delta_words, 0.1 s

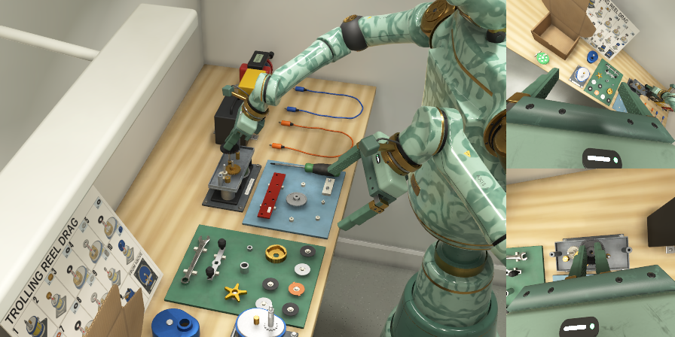R -78 1253 1664, -51 86 6, 12 0 99, 15. L 143 879 1012, -67 73 11, -8 -21 97, 110. Base. Camera 1396, -1 63 78, 100 1 0

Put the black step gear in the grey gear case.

R down 5 close 15 L right 0 B500500500
